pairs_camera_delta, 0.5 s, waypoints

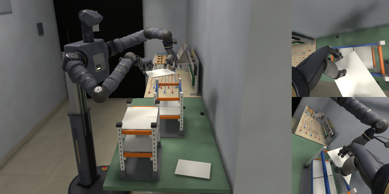R 15 -170 1766, 38 71 59, 47 -70 54, 40, tips 16 19 125, 24 74 125, 6 74 125, -10 40 66, -21 39 60. L 159 -196 1813, -37 92 10, -82 -28 -50, 40, tips 15 -19 124, 24 -74 126, 7 -74 125, -10 -40 66, -21 -39 60. Base. Camera 903, -4 -93 -36

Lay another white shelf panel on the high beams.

R: position x=+2 y=-1 z=+0 rotation rx=+0.1 ry=+0.0 rz=-0.4 grip=-15 thumb thumb_x=-4 thumb_y=+9 thumb_z=-2 index index_x=+0 index_y=+0 index_z=+0 ring ring_x=+0 ring_y=+0 ring_z=-1 little little_x=+0 little_y=+0 little_z=+0 | L: position x=-3 y=+1 z=-2 rotation rx=-0.2 ry=+0.1 rz=+0.4 grip=-15 thumb thumb_x=+0 thumb_y=+0 thumb_z=+0 index index_x=-1 index_y=+6 index_z=-1 middle middle_x=+0 middle_y=+6 middle_z=-1 ring ring_x=+0 ring_y=+0 ring_z=+0 little little_x=+0 little_y=+0 little_z=+0 | base forward=+0 left=+0 turn_left=+2.4
